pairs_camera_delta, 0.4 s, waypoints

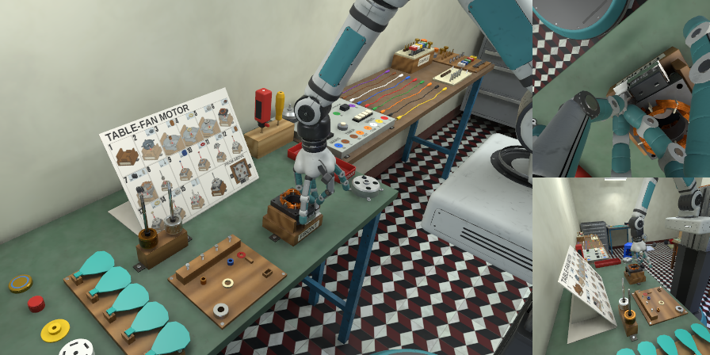R 130 54 1075, 9 85 52, -72 -30 63, 3, tips 0 -9 146, 89 -29 145, 6 8 146, -6 8 147, -89 -29 145. Base. Camera 761, 4 -82 -57

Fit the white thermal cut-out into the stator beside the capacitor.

position x=-3 y=+2 z=+1 grip=-3 thumb thumb_x=+0 thumb_y=+13 thumb_z=-8 index index_x=+0 index_y=+0 index_z=+0 middle middle_x=-10 middle_y=-13 middle_z=-10 ring ring_x=+7 ring_y=-9 ring_z=-6 little little_x=-1 little_y=+0 little_z=+0 | base forward=+0 left=+0 turn_left=+0.0
